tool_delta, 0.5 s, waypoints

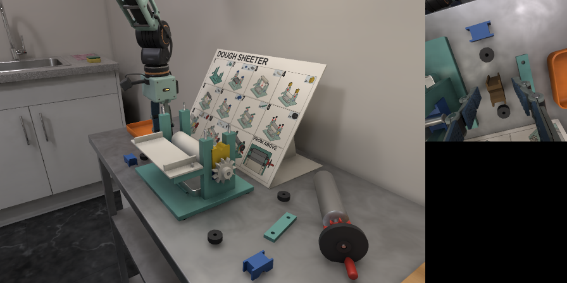R -145 325 769, 0 100 0, -55 0 84, 60. Base. Camera 1171, -1 40 92, 100 2 0

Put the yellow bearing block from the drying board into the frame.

R495501471500500500500 B500500500
